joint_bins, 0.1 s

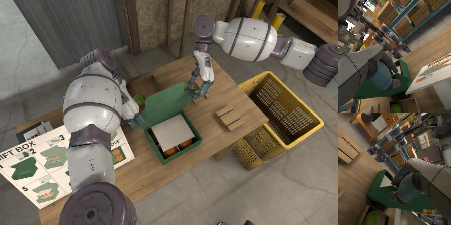R joints 85 41 -73 71 120 -100 -139, 710 -203 215, 11 44 -89, -96 29 3, 23, tips 22 36 153, 30 79 155, 6 80 154. L joints 96 15 -89 49 114 -111 -149, 763 69 214, -2 -21 -98, 100 -5 -1, 22, tips 21 -37 153, 30 -79 154, 6 -79 155. Torso joints 536. Base. Camera 424 229 910, 34 -35 -87, -66 -75 5

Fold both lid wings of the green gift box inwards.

128 128 128 128 128 128 128 46 128 129 128 128 127 128 128 128 128 128 128 128 127 128 128 128 45 128 128 128 128 128 128 128 128 128 128 128 128 128
